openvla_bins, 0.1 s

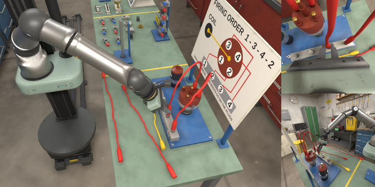R 111 63 921, 59 50 63, 3 77 -64, 16. Base. Camera 832, 1 -66 -76

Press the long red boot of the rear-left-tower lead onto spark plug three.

128 128 128 128 128 128 0 128 128 128
